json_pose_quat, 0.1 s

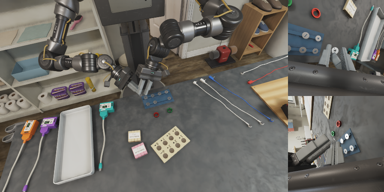R 512 -33 919, 59 64 -49, -8 -56 -83, 0. L 532 -17 936, 39 -46 -80, 14 -82 55, 25. Camera 973 -19 1479, -61 1 -79, 14 99 -10
{"right": {"position": [0.512, -0.033, 0.919], "rotation": [0.435, -0.844, 0.181, -0.258], "gripper": 0.000}, "left": {"position": [0.532, -0.017, 0.936], "rotation": [0.268, 0.940, 0.125, 0.170], "gripper": 0.025}}

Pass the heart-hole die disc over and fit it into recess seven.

{"left": {"position": [0.533, -0.018, 0.934]}}
